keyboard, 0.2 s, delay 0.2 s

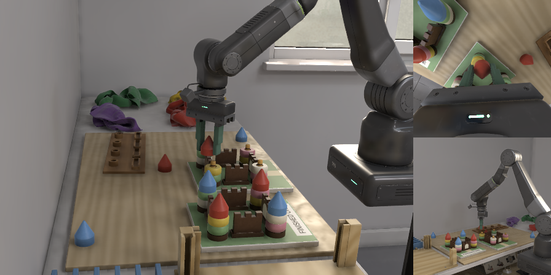R 23 399 1157, 0 100 0, -82 0 57, 37. Base. Camera 1339, 1 31 95, 100 -4 0

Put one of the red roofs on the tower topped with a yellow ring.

> d1 f5 s1 x1
